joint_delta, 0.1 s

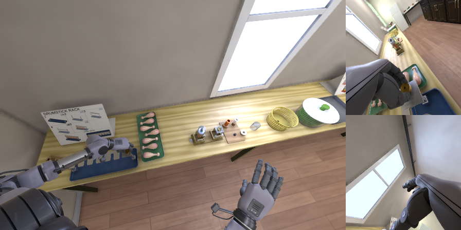R joints -25 3 138 164 14 -164, 447 -165 519, 89 -5 -45, 45 1 89, 96, tips 15 -12 123, 26 105 124, 5 106 125, -16 106 122, -40 102 103. L joints -37 50 106 69 -33 -42, 275 432 196, 0 1 -100, -80 60 1, 17, tips 15 -30 124, 22 -64 125, 5 -61 124, -12 -43 56, -28 -40 51. Torso joints 783. Base. Camera 218 38 1043, 45 30 -84, 55 -83 0

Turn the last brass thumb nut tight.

R500501501499501502500i500500500r500500500 L582515436676326196485t503473489i499517494m500511495r500500500l500500500 B500500500
